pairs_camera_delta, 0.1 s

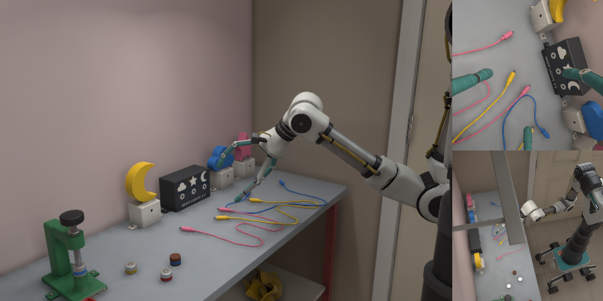R 33 91 1096, -57 66 49, 1 -59 81, 125, tips 0 -69 200, 60 35 200, -60 35 200. Base. Camera 520, -2 -96 -29

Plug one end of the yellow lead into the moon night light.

position x=-3 y=+24 z=+6 rotation rx=-0.9 ry=-4.8 rz=-4.0 grip=-20 thumb thumb_x=+0 thumb_y=+11 thumb_z=+0 index index_x=-9 index_y=-6 index_z=+0 middle middle_x=+10 middle_y=-6 middle_z=+0 | base forward=+0 left=+0 turn_left=+0.0
